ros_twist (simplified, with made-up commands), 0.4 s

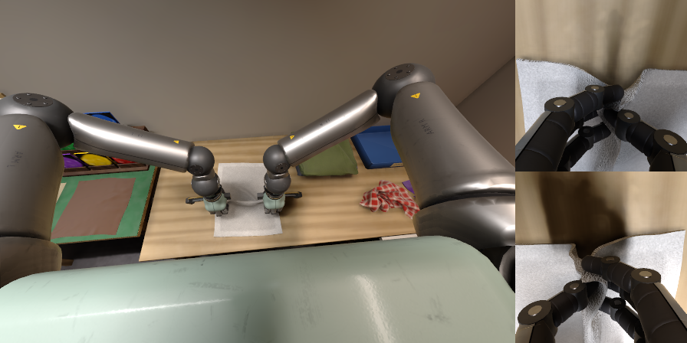R 367 -83 819, 5 -1 -100, -100 1 -5, 2, tips 0 -12 144, 23 -9 142, 0 8 147, -23 -4 143. L 376 119 822, 6 0 -100, 100 0 6, 1, tips 0 12 142, 23 11 141, 0 -7 147, -23 5 143. Base. Head -5 58. Camera 124 -6 1483, 52 -5 -85, -9 -100 0

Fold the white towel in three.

right_twist: {linear: {x: 0.073, y: 0.001, z: 0.077}, angular: {x: 0.00, y: -0.22, z: 0.00}}
right_gripper: {position: 0.000}
right_thumb: {thumb_x: 0.000, thumb_y: 0.000, thumb_z: 0.000}
right_index: {index_x: 0.000, index_y: 0.000, index_z: 0.000}
right_middle: {middle_x: 0.000, middle_y: 0.000, middle_z: 0.000}
right_ring: {ring_x: 0.000, ring_y: 0.000, ring_z: 0.000}
left_twist: {linear: {x: 0.073, y: 0.002, z: 0.079}, angular: {x: 0.01, y: -0.21, z: 0.00}}
left_gripper: {position: 0.000}
left_thumb: {thumb_x: 0.000, thumb_y: 0.000, thumb_z: 0.000}
left_index: {index_x: 0.000, index_y: 0.000, index_z: 0.000}
left_middle: {middle_x: 0.000, middle_y: 0.000, middle_z: 0.000}
left_ring: {ring_x: 0.000, ring_y: 0.000, ring_z: 0.000}
cmd_vel: {linear: {x: 0.000, y: 0.000}, angular: {z: 0.000}}
head: {pan: 0.00, tilt: 0.00}
